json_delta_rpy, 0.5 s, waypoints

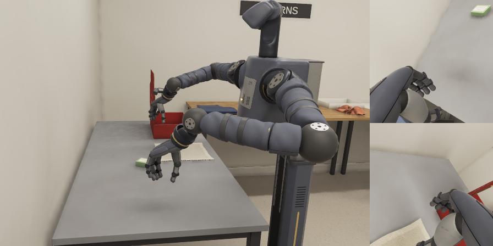R 431 -462 165, -1 0 -100, 59 -81 0, 78, tips 15 0 125, 21 93 126, 4 93 126, -13 94 121, -27 94 107. L 470 284 172, 0 0 -100, -76 64 0, 34, tips 15 -22 124, 21 -71 125, 4 -72 125, -12 -72 122, -28 -73 109. Base. Camera 581 1211 586, -17 -95 -25, -99 17 3

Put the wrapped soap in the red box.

{"right": {"position": {"x": 31.3, "y": 48.1, "z": -11.6}, "rotation": {"roll": 0.1, "pitch": -0.2, "yaw": 20.7}, "thumb": {"thumb_x": 0.1, "thumb_y": 0.1, "thumb_z": 0.0}, "index": {"index_x": -0.1, "index_y": -0.4, "index_z": 0.1}, "middle": {"middle_x": 0.1, "middle_y": -0.5, "middle_z": 0.1}, "ring": {"ring_x": -0.1, "ring_y": 0.1, "ring_z": -0.2}, "little": {"little_x": -0.1, "little_y": 1.1, "little_z": -0.1}}, "left": {"position": {"x": -0.1, "y": 0.0, "z": 0.0}, "thumb": {"thumb_x": -0.1, "thumb_y": -0.1, "thumb_z": 0.0}, "index": {"index_x": 0.1, "index_y": -0.7, "index_z": -0.4}, "middle": {"middle_x": 0.0, "middle_y": 0.1, "middle_z": 0.0}, "ring": {"ring_x": -0.4, "ring_y": 0.6, "ring_z": 0.3}, "little": {"little_x": -0.4, "little_y": 0.4, "little_z": 0.6}}}
